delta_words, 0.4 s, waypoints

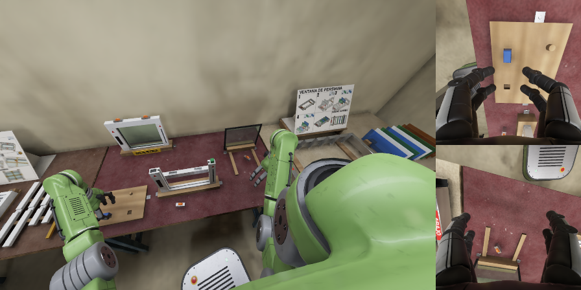R 238 637 361, 0 100 0, -90 0 -43, 126, tips 18 -74 147, 18 74 147, -18 74 147, -18 -74 147. L -518 706 225, 1 100 -1, -18 1 98, 46, tips 19 31 147, 18 -31 146, -18 -31 147, -18 31 147. Base. Camera 798, 0 75 66, 100 0 0

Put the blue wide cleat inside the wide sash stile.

R right 0 L left 12 down 13 near 7 tipleft 1 open 1t500500500i500499501m500500500r500499500 B500500500
